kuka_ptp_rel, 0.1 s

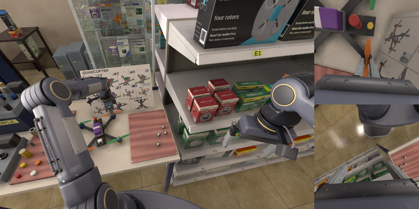R joints -18 -7 3 108 -18 87 23, 307 -204 305, 0 0 -100, 0 100 0, 110. L joints 28 42 10 74 -29 60 -61, 531 422 54, 0 0 -100, 80 60 0, 15. Torso joints 541. Base. Camera 51 19 700, 68 16 -72, 23 -97 0

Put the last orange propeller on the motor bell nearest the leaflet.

L: PTP_REL {A1 0.04, A2 0.15, A3 -0.04, A4 0.01, A5 -0.03, A6 -0.17, A7 0.01}
L: GRIP(0.0)
